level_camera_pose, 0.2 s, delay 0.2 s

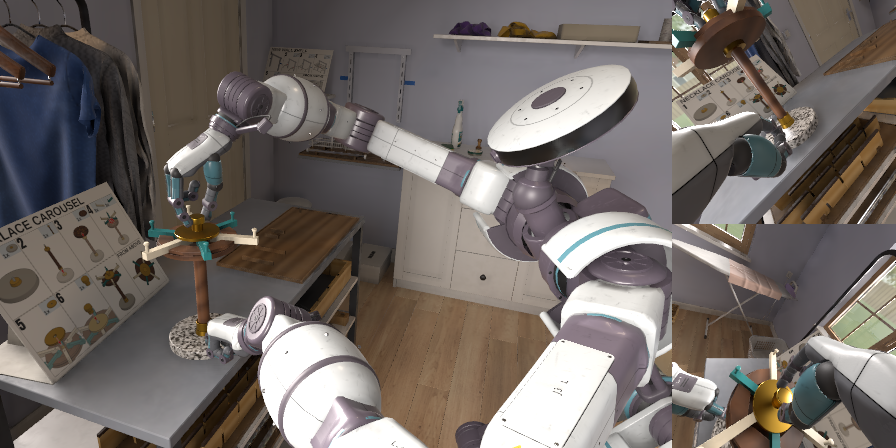R -264 355 906, -1 100 -1, -85 -1 -52, 10, tips 12 37 154, 31 78 155, 9 55 88. L -194 638 799, -20 97 17, 76 26 -60, 0, tips 45 -96 117, 40 -136 150, 8 -50 80. Base. Camera 1469, 1 37 93, 100 -4 0
R434589477499600499415499448010t500500500i500500500m500500500 L452660450480597517576526440000t500500500i500500500m500500500 B500500500

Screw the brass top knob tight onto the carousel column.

R434589477499600499415499448011t509498499i492505500 L452662449483598513576521439000t500500501i500514505
